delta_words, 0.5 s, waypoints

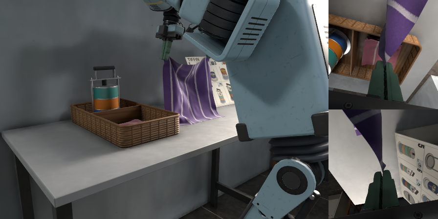R 210 27 1252, 21 97 16, -65 1 76, 2. L 2 28 1071, -20 97 -17, 65 0 -76, 2. Base. Camera 304, 0 22 98, 100 0 0

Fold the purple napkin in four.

R left 56 down 87 away 66 tipaway 1 close 2 L left 56 down 86 away 66 tipaway 0 close 2
